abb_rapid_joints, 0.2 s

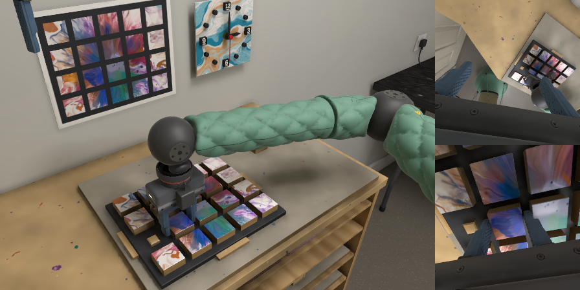R joints 87 54 -83 114 90 -95 77, 712 -248 43, 0 0 -100, -29 -96 0, 52. L joints 119 9 -92 59 -66 106 -127, 872 -67 430, 0 0 -100, 0 -100 0, 110. Torso joints 559. Camera 334 146 611, 48 -68 -56, -81 -58 1
T_ROB_R: MoveAbsJ [86.9,53.8,-82.7,113.7,90.0,-94.9,76.8], vmax, fine, tool0;
T_ROB_R: g_MoveTo 52.1;
T_ROB_L: MoveAbsJ [119.2,9.2,-92.2,58.9,-66.4,106.3,-127.4], vmax, fine, tool0;
T_ROB_L: g_MoveTo 110.0;
Set_torso [559.2];

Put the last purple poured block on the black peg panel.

T_ROB_R: MoveAbsJ [87.5,53.7,-82.2,113.7,90.6,-95.6,76.9], vmax, fine, tool0;
T_ROB_L: MoveAbsJ [119.2,9.3,-92.2,59.0,-66.4,106.3,-127.4], vmax, fine, tool0;
